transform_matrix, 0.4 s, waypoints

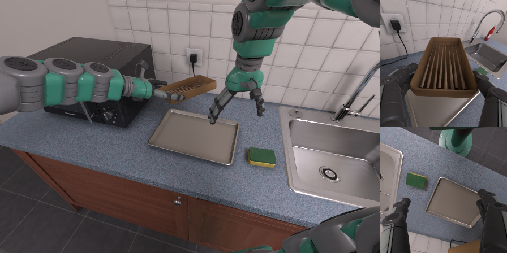R 413 -214 251, 0 0 -100, 0 100 0, 126, tips 0 -75 146, 12 74 147, -12 74 147. L 588 -37 241, 37 -83 -42, -88 -45 13, 103, tips 0 62 146, 12 -58 147, -12 -60 147. Camera 32 -13 587, 72 -12 -68, -16 -99 0
right matrix: -1.000 0.000 -0.001 0.413 0.000 1.000 0.000 -0.214 0.001 0.000 -1.000 0.251; gripper: 0.126; thumb: 0.000 -0.075 0.146; index: 0.012 0.074 0.147; middle: -0.012 0.074 0.147
left matrix: 0.295 -0.883 0.365 0.588 -0.325 -0.453 -0.830 -0.037 0.898 0.126 -0.421 0.241; gripper: 0.103; thumb: 0.000 0.062 0.146; index: 0.012 -0.058 0.147; middle: -0.012 -0.060 0.147

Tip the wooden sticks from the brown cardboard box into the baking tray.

right matrix: -1.000 0.000 0.000 0.414 0.000 1.000 0.000 -0.214 0.000 0.000 -1.000 0.251
left matrix: 0.473 -0.865 0.165 0.553 -0.348 -0.356 -0.867 -0.071 0.809 0.353 -0.469 0.153; gripper: 0.088; thumb: 0.000 0.053 0.147; index: 0.012 -0.052 0.148; middle: -0.012 -0.051 0.148
